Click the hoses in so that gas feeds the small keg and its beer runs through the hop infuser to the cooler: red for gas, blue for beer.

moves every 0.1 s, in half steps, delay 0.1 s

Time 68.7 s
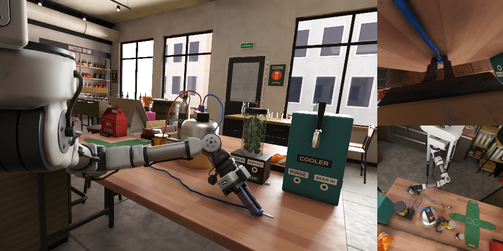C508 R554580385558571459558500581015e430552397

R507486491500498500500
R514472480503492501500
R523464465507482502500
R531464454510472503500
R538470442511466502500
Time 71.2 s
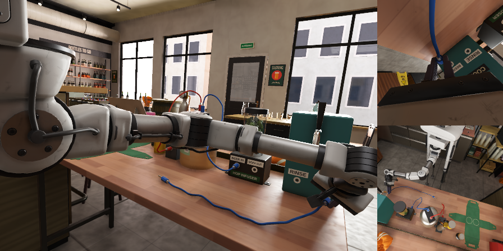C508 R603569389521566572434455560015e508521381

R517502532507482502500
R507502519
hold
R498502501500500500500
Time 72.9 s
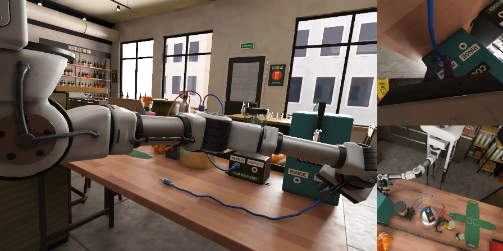C508 R611568402512562578428452550015e515520374

R513500527
R512500525
R514500531
R516500535507502495500
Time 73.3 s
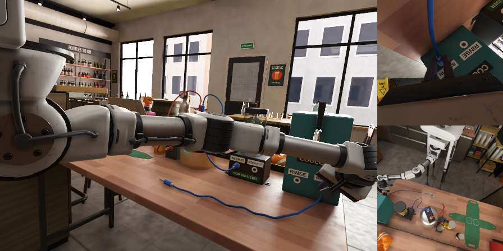C508 R612568404512562577428452550015e516520372

R512500530
R508500527
R511500528
hold
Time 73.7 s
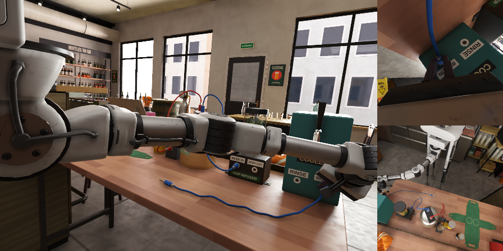C508 R614568406513561578428452550015e516521371

hold
R504500511501500497500
R501502497500500500500
R500502494
hold
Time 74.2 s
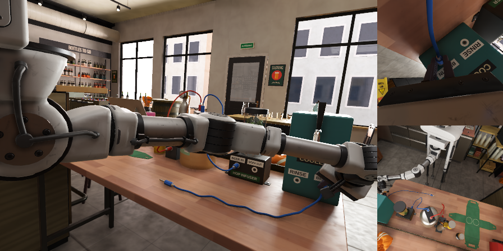C508 R614568406513561578428452550015e516521372

hold
R499502498498500501525
hold
hold
hold
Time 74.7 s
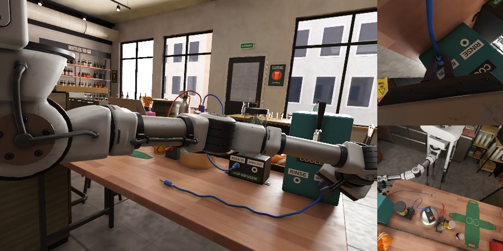C508 R614568405513562578428452550031e516521372

hold
hold
R499498496
R492492484
R483482466499500503500
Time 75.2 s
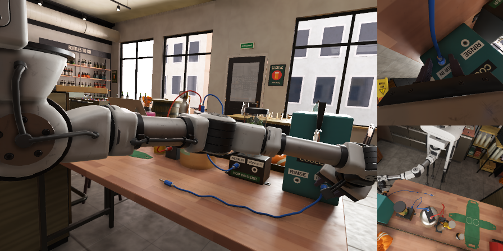C508 R614568405512562578428452550040e516521372

R471472447495506510500
R461464432492514518500
R448460426489518526500
R436462430486520529500
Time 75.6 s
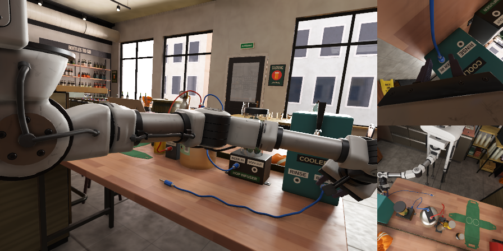C508 R607563394512566574435448556040e512515377

R421470451484520532500
R406482474484522532500e442440550
R398494503484520532500e432430552
R397502521486520531500e425436551
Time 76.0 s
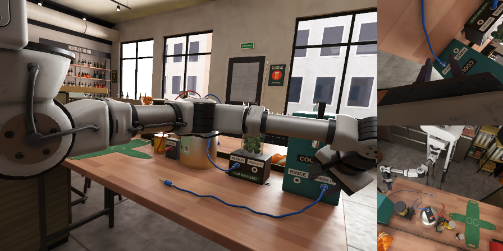C508 R590557385507574566456443569040e501505387

R396508532484520532500e420452548
R398510535484522532500e420462544
R397510538484520532500
R399510537484520532500
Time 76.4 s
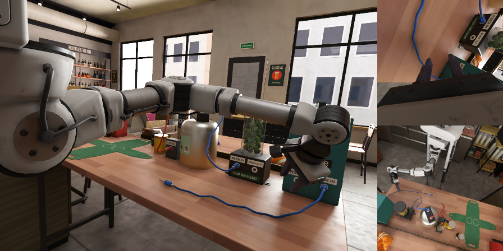C508 R572558391501580559476442578040e489498394

R399508537484520532500
R400508537484522532500
R400508537484522532500
R400508537484520532500
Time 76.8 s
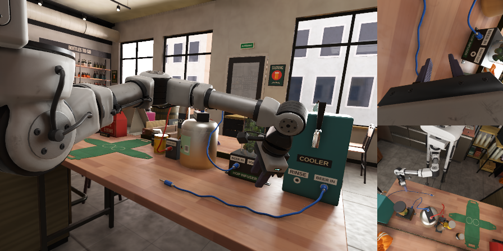C508 R550560399489586550504450586040e469495402

R398508535486520531500
R398508535486520531500
R400508537486520531500
R400508537484520532500e433494505
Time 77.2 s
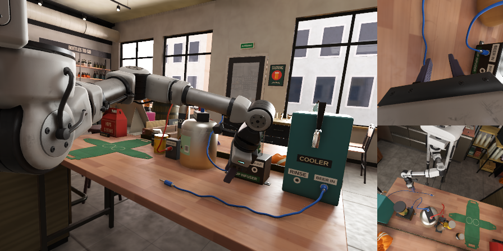C508 R529562407477587544526462589040e454492404

R400508537486520531500e434496502
R400508535486520531500
R400508535486522531500
R400508537486522531500
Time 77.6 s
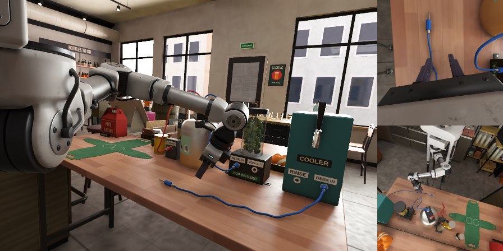C508 R509563414465585540545478586040e440491404

R408508534486518529500
R419506529489516526500
R436504523491514521500
R453502516493510516500
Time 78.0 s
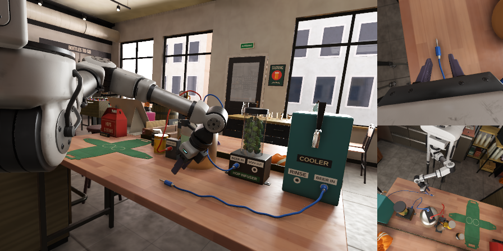C508 R491565421454580538559496581040e431488402

R474502510
hold
hold
hold
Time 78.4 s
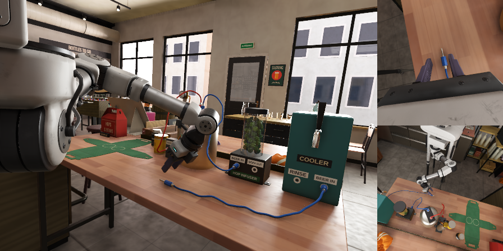C508 R487565423451579537562501579040e429487401

R501516504
R501534508
R499546509
R500548506502500499500
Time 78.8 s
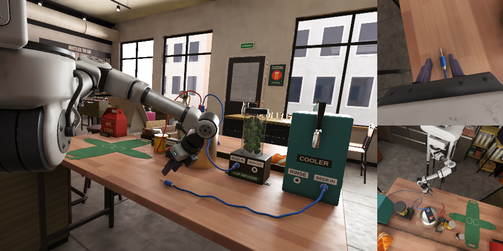C508 R487571424451579537561501579040e430490403

R499544503
R501538502
R501528502
R500520500
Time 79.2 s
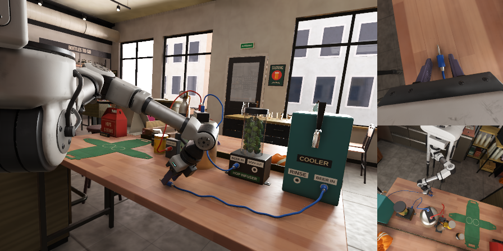C508 R487578425451579538561500579040e431494404

hold
R500504500
hold
R500500500500500500460
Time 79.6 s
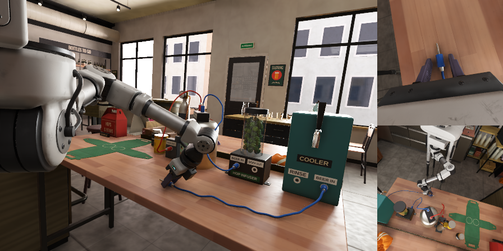C508 R487580425451579538561500579040e432495404

hold
hold
hold
hold
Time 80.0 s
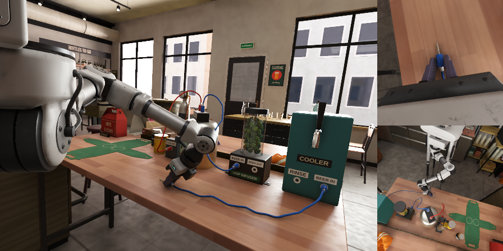C508 R487580424451579538561500579017e432495404

hold
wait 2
R500482500500502500500e495496498
R502464499500506500500
R502442499500518500500
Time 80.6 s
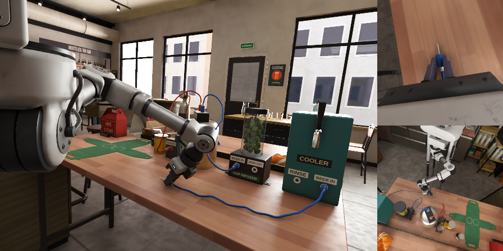C508 R487576425452579539563500578015e430494404

R506432498500528500500
R518426495500534500500
R532430490500538500500
R554446483500538500500
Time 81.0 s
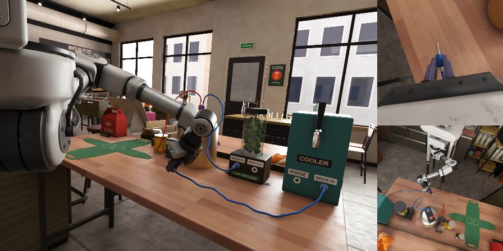C508 R489564424460579547576500565015e427486401

R567464478498538501500
R579484476498538501500
R580496475500538500500
R582502474500538500500
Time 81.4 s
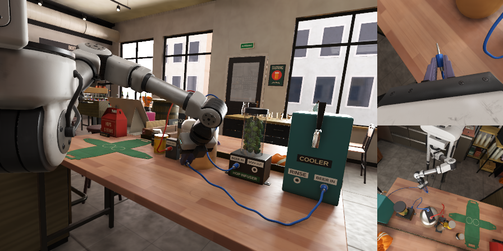C508 R505558419475579556592501539015e434481400

R582502474499540498500e540518510
R582502474499540498500e532536516
R580502475499538498500e534546517
R581504477500538500500
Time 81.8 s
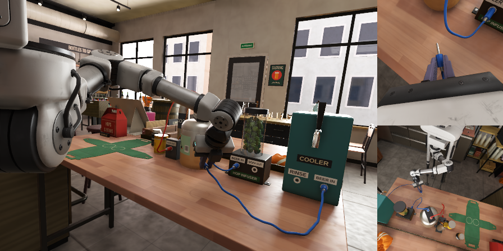C508 R521558413492580560599501513015e441487403

R583504481500538500500
R582508490500538500500
R581514503499538498500
R575522522499540498500
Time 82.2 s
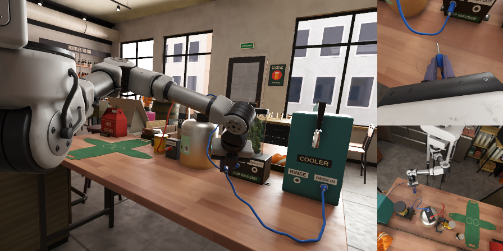C508 R536559411505580560599501490015e448488403

R568526538499540498500
R557530553500538500500
R548532558499538498500
R540532559499536498500
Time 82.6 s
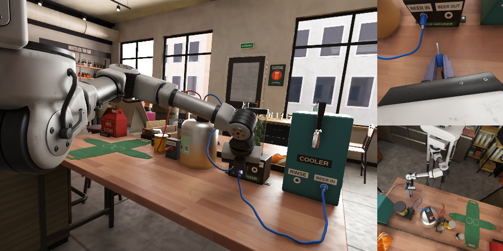C508 R550566420523580555592501460015e450494405

R534528555499532498500
R527522543500524500500
R519516531500518500500
R510508515
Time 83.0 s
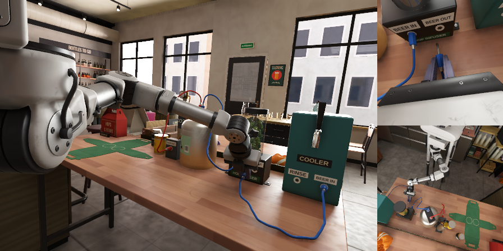C508 R557571428533580549583500444015e449498406

hold
hold
hold
R512492504
R523486508
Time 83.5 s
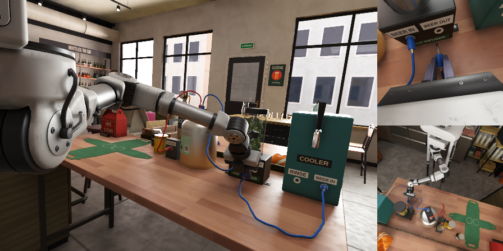C508 R558571429534580549582500443015e449499406

R528486513500502500500
R524490517
R517496517
R514498518
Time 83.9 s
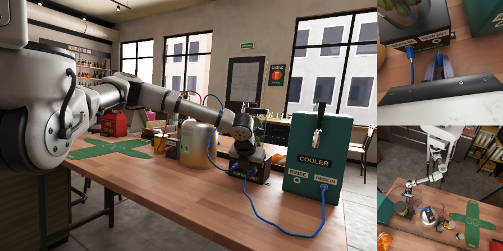C508 R562569432534580549582500442015e453498405

R512500519
R512498521501500497500e509510501
R512500521e507514502
R514498525503498497500
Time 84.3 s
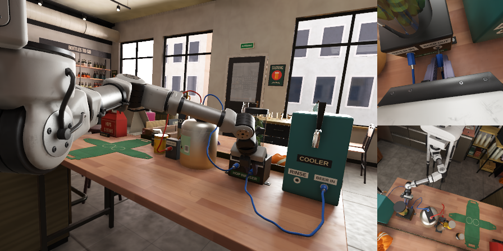C508 R565569435534580548582500442015e455500405

R515498527506498498500
R513498527
R515498533507500495500
R516498537
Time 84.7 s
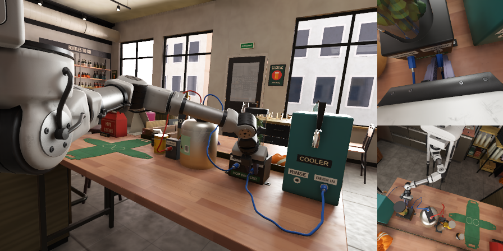C508 R566569437533581549582500443015e457501405

R514498531
R510498526507498497500
R511498528
hold
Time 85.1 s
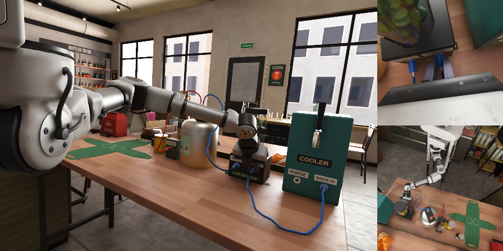C508 R567569439534580549582500443015e457501405

R511498528507498495500
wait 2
R504500511503500497500
R499500498500500500500
R499502496
R499502496
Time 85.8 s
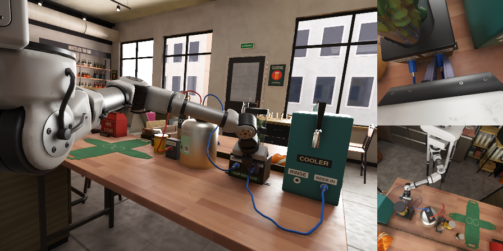C508 R567569439534580549582500443015e457501405

R499502496498500501500
hold
hold
hold
R500500500500500500500
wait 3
R499500498500500500525
hold
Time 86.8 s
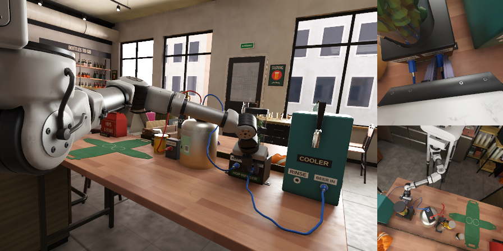C508 R567569439534580549582500443015e457501405

hold
hold
hold
hold
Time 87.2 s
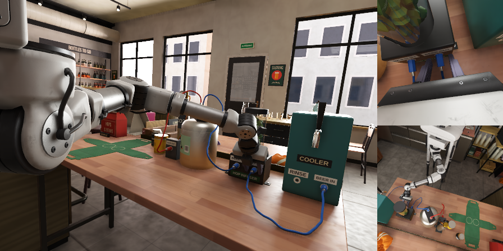C508 R567569438535580549582500443040e457501405

R498496494
R489486483498500501500
R479472467
R469458454
R464446445500500500540
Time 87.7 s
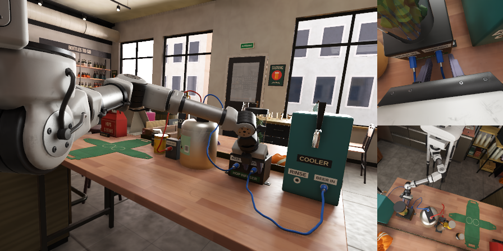C508 R565566435534580549582500443040e455498405

R460436442500502500540
R460432441501500502540
R460430442501500502540
R464430445500500500540e463480493
